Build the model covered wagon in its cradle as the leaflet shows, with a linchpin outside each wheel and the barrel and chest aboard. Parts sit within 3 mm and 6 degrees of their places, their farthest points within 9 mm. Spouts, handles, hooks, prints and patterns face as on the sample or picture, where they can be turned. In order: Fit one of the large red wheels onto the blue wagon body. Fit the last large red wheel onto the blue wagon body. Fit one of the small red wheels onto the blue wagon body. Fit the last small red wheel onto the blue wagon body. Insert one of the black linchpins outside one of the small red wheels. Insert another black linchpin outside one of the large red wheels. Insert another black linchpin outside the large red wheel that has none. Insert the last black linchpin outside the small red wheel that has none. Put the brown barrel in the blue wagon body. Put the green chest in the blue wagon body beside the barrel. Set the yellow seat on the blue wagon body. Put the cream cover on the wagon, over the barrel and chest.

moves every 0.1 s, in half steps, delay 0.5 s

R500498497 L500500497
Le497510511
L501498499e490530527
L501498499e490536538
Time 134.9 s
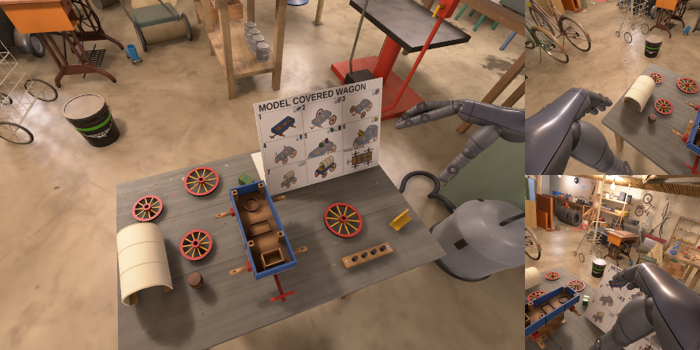C554 R573583328444583496443465574096t515488623i521606624m504606625r487607622l472604602e647618287 L473585234523586545596489473096t515512623i521394624m504394625r487393622l472396602e458579143

Le494522523
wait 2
R503498497 B500500499
B504503493
B510507481
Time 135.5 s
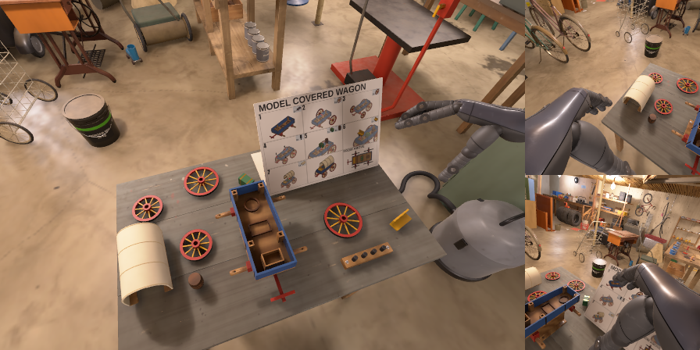C554 R573583328444583495443465574096t515488623i521606624m504606625r487607622l472604602e647618287 L473585235523586545596489473096t515512623i521394624m504394625r487393622l472396602e457585148

B518512467
B525516454
B531520444
B535522436
B537523431
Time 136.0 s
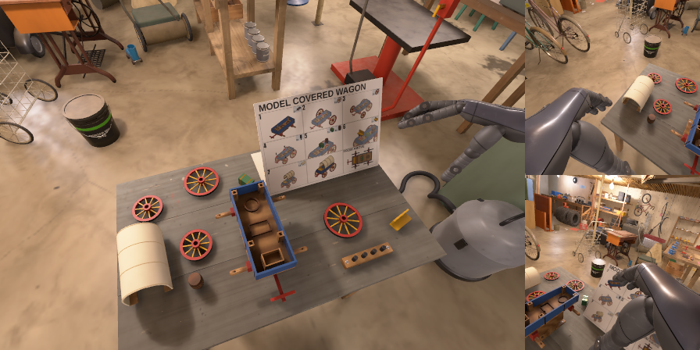C554 R576583328443582497445465576096t515488623i521606624m504606625r487607622l472604602e648618286 L473585238524586545595489471096t515512623i521394624m504394625r487393622l472396602e453585152

B539524429
B539524429
B537523431
B534521437
B530519445
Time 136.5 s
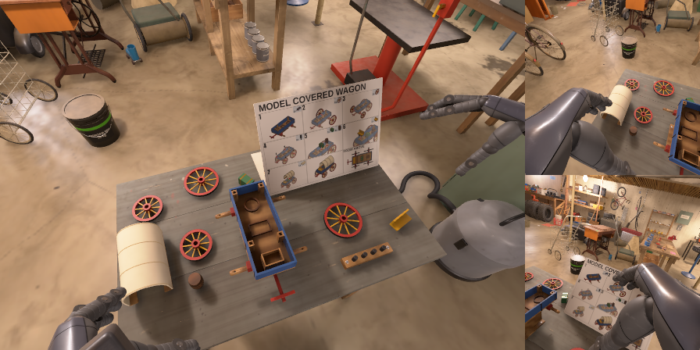C554 R588583334445583510463465586096t515488623i521606624m504606625r487607622l472604602e650618276 L468586268533586538586489450096t515512623i521394624m504394625r487393622l472396602e431585189

B524515455
B517511467
B510507481
hold
hold
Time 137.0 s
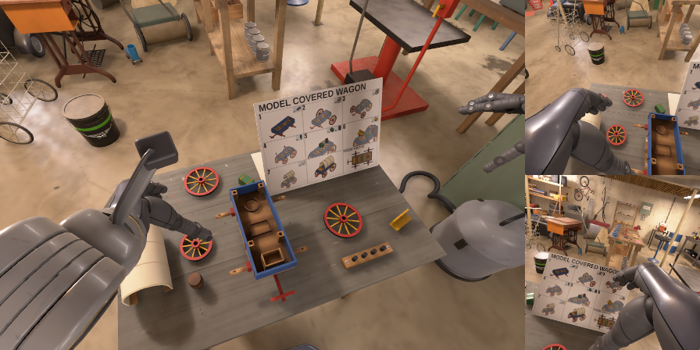C554 R604583336449583523485465593096t515488623i521606624m504606625r487607622l472604602e650618264 L471586302542586529571489430096t515512623i521394624m504394625r487393622l472396602e416585234

hold
hold
hold
hold
hold
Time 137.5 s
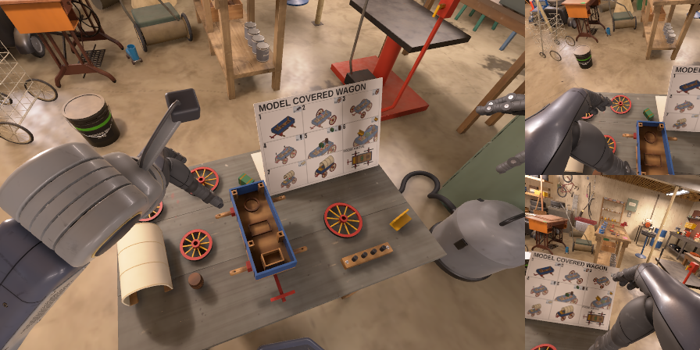C554 R609583335450583527491465593096t515488623i521606624m504606625r487607622l472604602e650618261 L474585310544586526566489426096t515512623i521394624m504394625r487393622l472396602e414584247

hold
hold
Rm500497500
Ri498500500m500480498r500487501l500497502
Ri496500500m501453483r500460494l502476507
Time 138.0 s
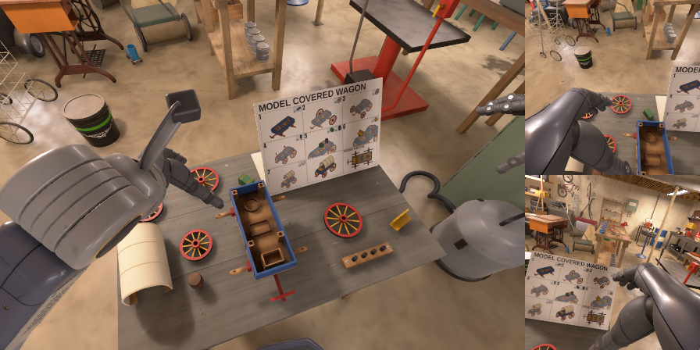C554 R609583336450583526491465593096t515488623i521606624m504606625r487607622l472604602e650618261 L474586311544586526566489426096t515512623i521394624m504394625r487393622l472396602e414585247

Ri495500500m502445459r502440468l506444494
Rm502463455r503451451l507440465
Ri498500500m501487469r503478455l504465454
Rl501493468
Rl500501487
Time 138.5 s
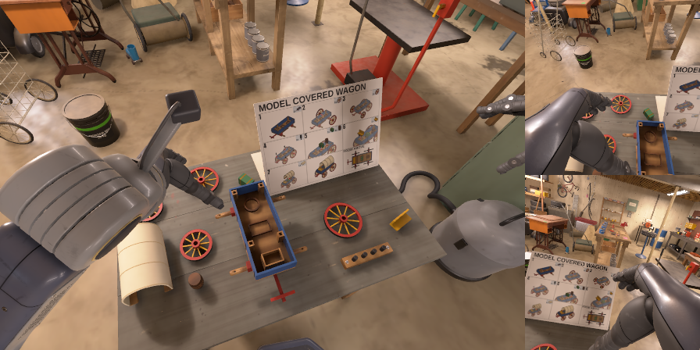C554 R609583335450583526491465593090t515488623i519605624m504580621r487588622l472596606e650618261 L474585311544586526566489426096t515512623i521394624m504394625r487393622l472396602e414585247

R499500499t500501500i500498500r500500497l501501495
R487518499499504501500t500510501i500490501
R473542499496510501500t500514501i500487501
R460566500493518501500t500514499i500485494
R452582500490524501500t500512493i500486487
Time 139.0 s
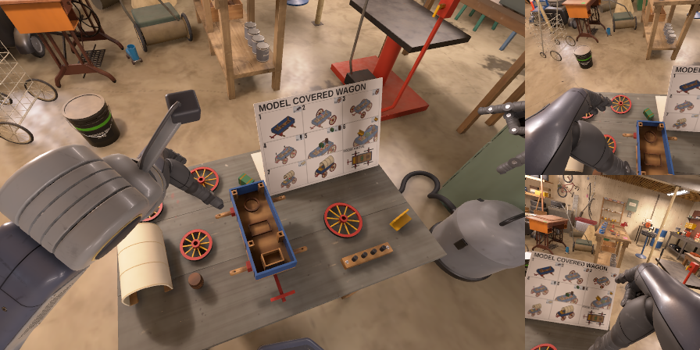C554 R609583335450583526491465593072t515488623i515605624m506544575r490540567l478539562e650618261 L474585311544586526566489426096t515512623i521394624m504394625r487393622l472396602e414585247

R446588500489528500500t500513485i500488484
R443588500487530501500t501510485i501490489e467548487
R443586500487532501500t501510489i501492495e466544494
R442586499487532501500t500504496i500497499e459544501
R441586500487534501500t500503498i500497500e455542508
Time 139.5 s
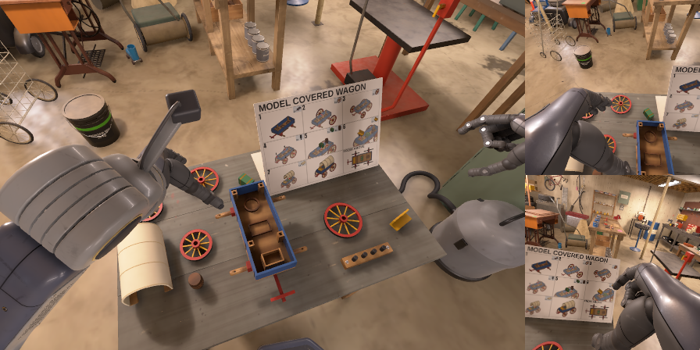C554 R601597336453583528504470595043t515506622i515584618m506544575r490540566l479539560e645628259 L474585311544586526566489426096t515512623i521394624m504394625r487393622l472396602e414585247

R442584501487534501500e452538511
R449588500487534501500t500499500i500499500e449538506
R458594500487534501500t500501500i500498499e448540496
R465596501487532501500t500506499i501494498m501500497r500501498l500500498e448538490
R465596501487532501500t500503500i500500501m500499500r499500500l500500499e451532490
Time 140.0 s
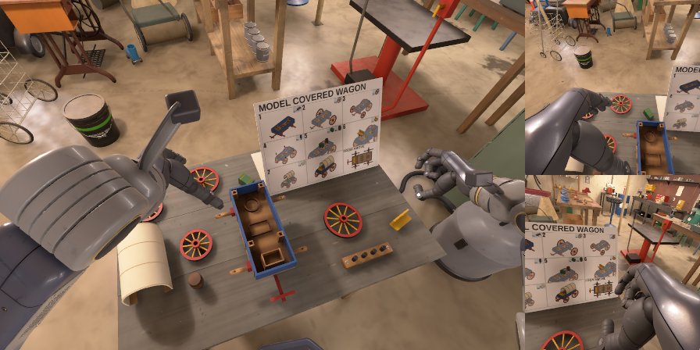C554 R585622337460586531533482593025t516519607i516573608m506544575r490540566l479539560e634641258 L474585311544586526566489426096t515512623i521394624m504394625r487393622l472396602e414585247

R466596500487532501500t501500500i499502501r500500501e453526493
R466594500490530501500t500499501m500500501l500500501e458522494
R470582501493522501500i500501500e466516494
R477564500494514500500e476510496
R486538497497508500500
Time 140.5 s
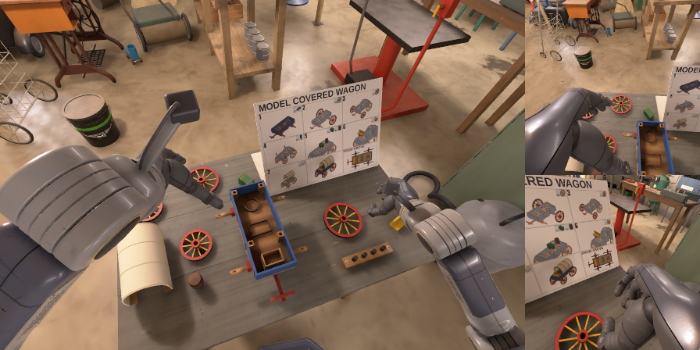C554 R573649337468589531561494579018t516523606i517568607m506544573r490540565l479539559e619652256 L474585311544586526566489426096t515512623i521394624m504394625r487393622l472396602e414584247

R496514499
hold
hold
hold
hold
